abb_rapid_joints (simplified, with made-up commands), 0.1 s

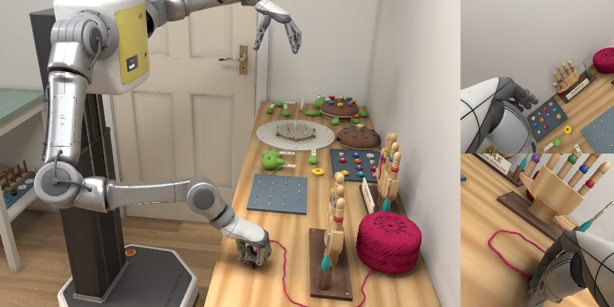R joints 3 41 -18 101 23 -51 25, 583 -414 4, 7 1 -100, 100 4 7, 0, tips 19 46 123, 20 58 124, 7 47 73, -11 44 65. L joints 85 54 -61 135 67 -99 95, 556 85 440, 0 0 -100, -100 0 0, 104, tips 9 10 133, 25 -112 135, 6 -113 135, -11 -113 131. Torso joints 816. Base. Camera 720 -1289 731, -20 88 -43, 98 22 0
T_ROB_R: MoveAbsJ [3.3,40.8,-18.3,100.8,23.4,-51.0,25.5], v10, fine, tool0;
T_ROB_R: g_MoveTo 0.0;
T_ROB_R: Set_thumb [18.8,45.6,122.7];
T_ROB_R: Set_index [20.1,57.6,124.0];
T_ROB_R: Set_middle [6.9,47.1,73.4];
T_ROB_R: Set_ring [-10.7,43.5,65.4];
T_ROB_L: MoveAbsJ [85.2,54.2,-60.6,134.8,66.7,-99.1,94.7], v10, fine, tool0;
T_ROB_L: g_MoveTo 103.7;
T_ROB_L: Set_thumb [8.8,9.9,133.1];
T_ROB_L: Set_index [24.9,-112.4,134.9];
T_ROB_L: Set_middle [6.5,-112.6,135.3];
T_ROB_L: Set_ring [-11.3,-113.2,131.3];
Set_torso [816.1];
Set_base [0.0,0.0,0.0];

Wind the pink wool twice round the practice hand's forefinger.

T_ROB_R: MoveAbsJ [3.3,41.9,-18.1,102.8,23.9,-52.6,25.6], v80, fine, tool0;
T_ROB_R: g_MoveTo 0.3;
T_ROB_R: Set_thumb [19.8,54.2,119.2];
T_ROB_R: Set_index [21.4,47.9,119.3];
T_ROB_R: Set_middle [6.9,47.1,71.2];
T_ROB_R: Set_ring [-10.7,44.5,63.3];
T_ROB_L: MoveAbsJ [85.2,54.3,-60.6,134.8,66.7,-99.1,94.8], v10, fine, tool0;
Set_base [0.2,-0.1,0.0];
